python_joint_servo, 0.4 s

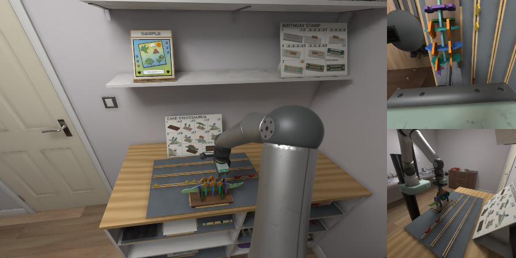R joints 24 27 22 112 -15 43 -83, 505 -48 985, 0 0 -100, 100 0 0, 3. Torso joints 571. Base. Camera 21 139 1603, 83 -10 -55, -12 -99 0
arm.servo_j([0.419, 0.470, 0.387, 1.961, -0.254, 0.758, -1.455])
arm.gripper.move(0.003)
torso.move(0.571)
base.move(0.000, 0.000, 0.000)

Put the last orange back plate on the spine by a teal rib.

arm.servo_j([0.417, 0.476, 0.384, 1.965, -0.258, 0.747, -1.452])
arm.gripper.move(0.000)
